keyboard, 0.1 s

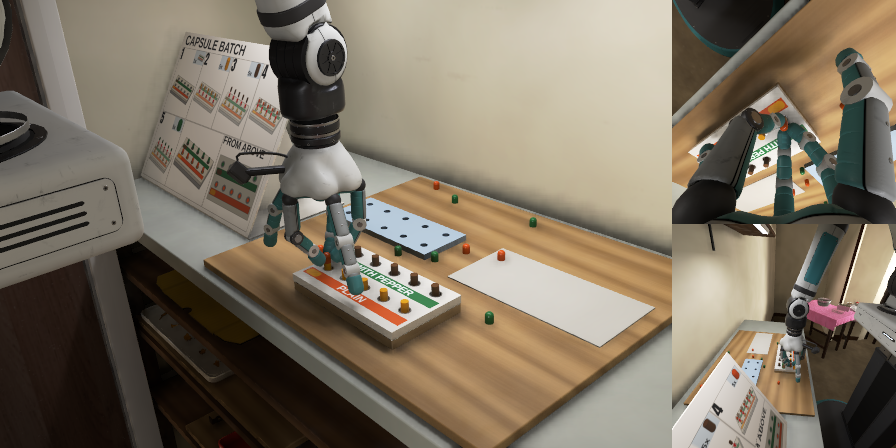R -43 392 775, 0 100 0, 79 0 61, 7, tips 0 -12 146, 89 -29 145, 7 9 146, -7 10 146, -100 -33 140. Base. Camera 451, -3 41 91, 100 8 0

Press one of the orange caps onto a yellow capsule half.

> f1 x7
